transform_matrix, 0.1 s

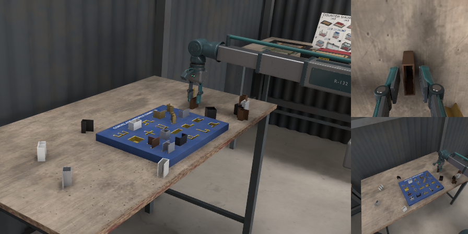R 823 -15 891, 0 -1 -100, 100 -3 0, 28. Base. Camera -9 1518 1465, 48 -80 -36, -84 -54 6
matrix: 0.026 1.000 0.004 0.823 1.000 -0.026 -0.006 -0.015 -0.006 0.004 -1.000 0.891; gripper: 0.028
base: 0.000 0.000 0.000

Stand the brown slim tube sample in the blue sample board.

gripper: 0.001
